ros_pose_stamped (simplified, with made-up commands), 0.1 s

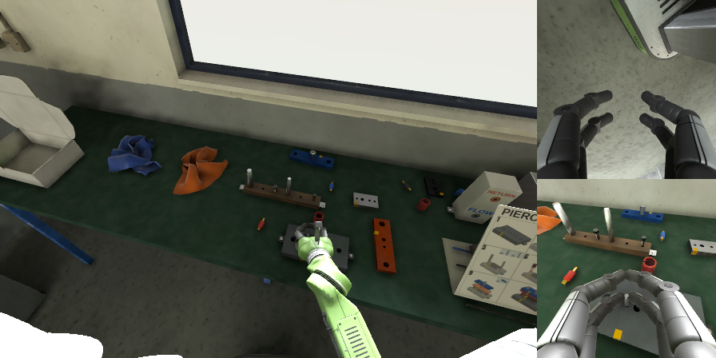R 487 -124 938, 82 2 -57, 3 -100 0, 0, tips 18 -7 146, 18 6 146, -18 10 147, -18 -10 146. L -23 365 574, -31 -1 -95, -60 -78 20, 39, tips 18 28 147, 18 -28 146, -18 -28 146, -18 28 147. Base. Head 0 50. Camera 107 0 1646, 64 0 -77, 0 -100 0
right_pose: {position: {x: 0.4867, y: -0.1243, z: 0.9385}, orientation: {x: -0.887, y: -0.013, z: -0.461, w: 0.006}}
right_gripper: {position: 0.0000}
right_thumb: {thumb_x: 0.0184, thumb_y: -0.0074, thumb_z: 0.1457}
right_index: {index_x: 0.0184, index_y: 0.0057, index_z: 0.1460}
right_middle: {middle_x: -0.0184, middle_y: 0.0097, middle_z: 0.1467}
right_ring: {ring_x: -0.0184, ring_y: -0.0105, ring_z: 0.1465}
left_pose: {position: {x: -0.0229, y: 0.3649, z: 0.5742}, orientation: {x: 0.931, y: -0.330, z: -0.146, w: 0.055}}
left_gripper: {position: 0.0394}
left_thumb: {thumb_x: 0.0184, thumb_y: 0.0278, thumb_z: 0.1468}
left_index: {index_x: 0.0184, index_y: -0.0275, index_z: 0.1463}
left_middle: {middle_x: -0.0184, middle_y: -0.0275, middle_z: 0.1463}
left_ring: {ring_x: -0.0184, ring_y: 0.0281, ring_z: 0.1466}
base: {forward: 0.0000, left: 0.0000, turn_left: 0.000}
head: {pan: 0.002, tilt: 0.872}

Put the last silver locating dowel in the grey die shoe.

right_pose: {position: {x: 0.4865, y: -0.1242, z: 0.9331}, orientation: {x: -0.887, y: -0.013, z: -0.461, w: 0.006}}
right_thumb: {thumb_x: 0.0184, thumb_y: -0.0052, thumb_z: 0.1455}
right_index: {index_x: 0.0184, index_y: 0.0025, index_z: 0.1443}
right_middle: {middle_x: -0.0184, middle_y: 0.0041, middle_z: 0.1447}
right_ring: {ring_x: -0.0184, ring_y: -0.0056, ring_z: 0.1447}
left_pose: {position: {x: -0.0229, y: 0.3650, z: 0.5741}, orientation: {x: 0.931, y: -0.330, z: -0.147, w: 0.055}}
left_gripper: {position: 0.0399}
left_thumb: {thumb_x: 0.0184, thumb_y: 0.0280, thumb_z: 0.1469}
left_index: {index_x: 0.0184, index_y: -0.0278, index_z: 0.1467}
left_middle: {middle_x: -0.0184, middle_y: -0.0278, middle_z: 0.1467}
left_ring: {ring_x: -0.0184, ring_y: 0.0282, ring_z: 0.1462}
base: {forward: 0.0001, left: 0.0000, turn_left: 0.000}
